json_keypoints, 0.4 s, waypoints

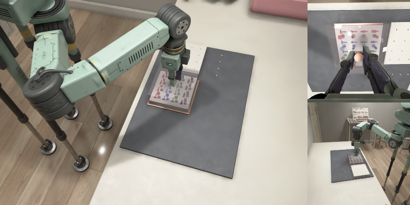R 638 26 871, 0 0 -100, -8 100 0, 20. Base. Camera 856 -524 1628, -27 48 -83, 92 40 -6
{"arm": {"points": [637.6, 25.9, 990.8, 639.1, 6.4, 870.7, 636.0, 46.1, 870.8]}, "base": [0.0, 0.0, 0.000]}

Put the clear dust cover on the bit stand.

{"arm": {"points": [637.6, 25.8, 989.8, 640.2, -7.6, 869.7, 634.9, 60.2, 869.9]}, "base": [-0.2, -0.2, 0.000]}
